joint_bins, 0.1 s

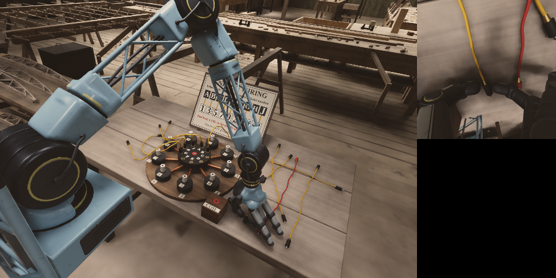R joints 9 55 -33 119 66 24 15, 485 -347 864, -4 -8 -100, -30 -95 8, 22, tips 0 -24 157, 30 124 157, 0 22 160, -30 125 157. Torso joints 644. Base. Camera -124 -454 1621, 75 35 -56, 46 -88 6

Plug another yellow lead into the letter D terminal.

128 128 128 128 128 128 128 24 128 128 128 128 128 128 128 128 128 128 128 128 128 128 128 128
